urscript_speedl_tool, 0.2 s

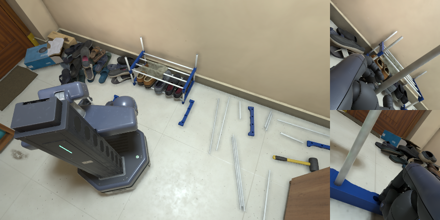R -617 1555 872, -45 88 18, -73 -47 50, 0, tips 21 44 81, 17 51 125, 6 44 75, -10 40 67, -22 39 60. L -650 1296 787, 100 -1 3, 3 2 -100, 18, tips 17 -24 106, 17 -70 108, 6 -43 74, -10 -40 66, -21 -39 59. Base. Camera 1586, -5 88 48, 100 5 0

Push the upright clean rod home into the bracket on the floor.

speedl(in_tool([0.000, 0.000, 0.000, 0.00, 0.00, 0.00]), a=5) # right
rq_move(255) # right
set_thumb([0.000, 0.000, 0.000]) # right
set_index([0.000, 0.000, 0.000]) # right
set_middle([0.000, 0.000, 0.000]) # right
set_ring([0.000, 0.000, 0.000]) # right
set_little([0.000, 0.000, 0.000]) # right
speedl(in_tool([0.000, 0.000, 0.000, 0.00, 0.00, 0.00]), a=5) # left
rq_move(223) # left
set_thumb([0.005, -0.021, 0.000]) # left
set_index([0.005, 0.022, 0.001]) # left
set_middle([0.000, 0.000, 0.000]) # left
set_ring([0.000, 0.000, 0.000]) # left
set_little([0.000, 0.000, 0.000]) # left
set_base([0.000, 0.000, 0.00])
